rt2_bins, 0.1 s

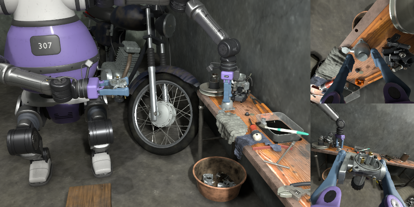R 506 284 209, 10 100 -1, 100 -10 1, 84. L 339 729 55, 2 3 -100, -86 52 0, 46. Camera 1535 204 615, -89 16 -42, 19 98 -3

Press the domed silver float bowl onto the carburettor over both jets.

0 128 128 128 128 128 128 65 128 128 127 128 128 128 138
